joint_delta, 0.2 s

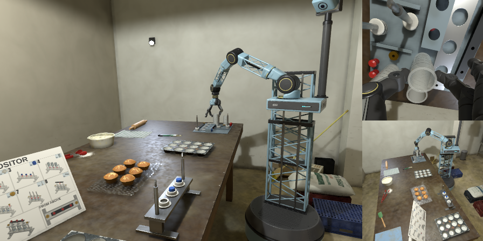R joints 94 58 -24 81 28 47 -63, -185 -747 126, 0 0 -100, 44 -90 0, 44, tips 0 -35 175, 30 95 176, 0 32 178, -30 94 176. Torso joints 721. Base. Camera 1936 426 566, -78 -60 -20, -60 80 -3

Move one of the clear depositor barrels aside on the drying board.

R503511506501504484498485t500522493i500500500m500466487r500500500 B500500500
